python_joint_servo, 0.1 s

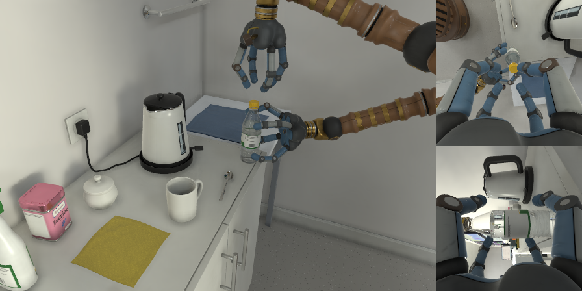R joints 6 68 -109 51 36 38 -95, 823 288 102, 22 98 0, -69 16 -71, 131, tips 0 -76 179, 76 0 178, 0 75 179, -74 0 179. L joints -31 84 69 77 -79 -108 -141, 805 293 287, 1 0 -100, 13 99 0, 54, tips 0 37 179, 37 0 178, 0 -37 179, -38 0 179. Torso joints 306. Camera 0 777 619, 79 -35 -51, -39 -92 3
right.servo_j([0.096, 1.188, -1.896, 0.884, 0.631, 0.661, -1.651])
right.gripper.move(0.131)
right.move_thumb(0.000, -0.076, 0.179)
right.move_index(0.076, 0.000, 0.178)
right.move_middle(0.000, 0.075, 0.179)
right.move_ring(-0.074, 0.000, 0.179)
left.servo_j([-0.533, 1.464, 1.211, 1.352, -1.371, -1.887, -2.466])
left.gripper.move(0.054)
left.move_thumb(0.000, 0.037, 0.179)
left.move_index(0.037, 0.000, 0.178)
left.move_middle(0.000, -0.037, 0.179)
left.move_ring(-0.038, 0.000, 0.179)
torso.move(0.306)

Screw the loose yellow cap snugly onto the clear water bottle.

right.servo_j([0.151, 1.201, -1.903, 0.958, 0.628, 0.638, -1.663])
right.gripper.move(0.135)
right.move_thumb(0.000, -0.077, 0.179)
right.move_index(0.078, 0.000, 0.178)
right.move_middle(0.000, 0.078, 0.179)
right.move_ring(-0.077, 0.000, 0.179)
left.servo_j([-0.577, 1.510, 1.260, 1.419, -1.458, -1.860, -2.514])
left.move_ring(-0.037, 0.000, 0.179)
torso.move(0.304)
